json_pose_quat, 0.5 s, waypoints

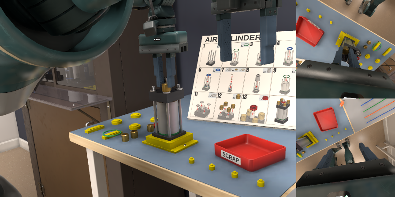R 364 -249 250, 1 -1 -100, -24 -97 0, 82. L 425 6 175, 0 0 -100, -24 97 0, 20. Base. Camera -113 -530 310, 65 73 -22, 73 -68 -8
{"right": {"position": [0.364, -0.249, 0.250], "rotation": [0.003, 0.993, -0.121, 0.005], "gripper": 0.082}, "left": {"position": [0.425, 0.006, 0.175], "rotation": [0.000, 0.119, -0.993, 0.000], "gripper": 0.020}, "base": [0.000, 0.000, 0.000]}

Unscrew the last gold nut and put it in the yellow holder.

{"left": {"position": [0.426, 0.006, 0.176], "rotation": [-0.004, 0.604, -0.797, 0.001], "gripper": 0.000}}
